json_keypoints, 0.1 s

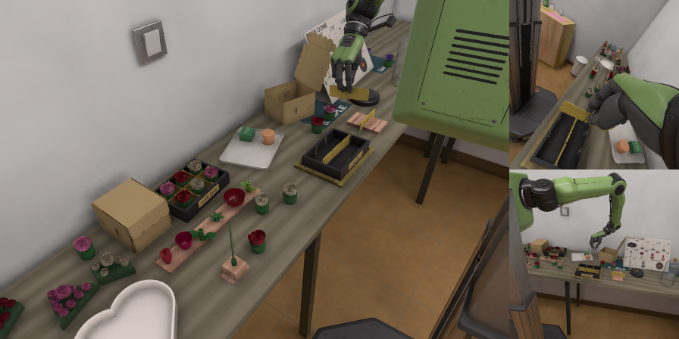R 361 -378 230, -12 11 -99, 6 99 10, 0, tips 15 41 124, 24 52 126, 6 54 125, -10 43 56. Base. Camera 14 542 723, 46 -62 -63, -82 -57 -4
{"arm": {"points": [375.4, -391.1, 348.5, 360.8, -387.9, 229.1, 362.1, -368.0, 231.1], "thumb": [15.0, 41.0, 124.2], "index": [24.4, 52.1, 125.6], "middle": [5.9, 54.3, 125.1], "ring": [-10.2, 43.3, 55.8]}, "base": [0.0, 0.0, 0.000]}

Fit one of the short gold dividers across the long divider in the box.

{"arm": {"points": [374.5, -390.6, 330.3, 359.9, -387.2, 210.9, 361.2, -367.4, 212.9], "thumb": [17.8, 54.9, 119.2], "index": [22.1, 44.6, 122.7], "middle": [6.0, 48.5, 122.0], "ring": [-10.2, 43.5, 55.8]}}
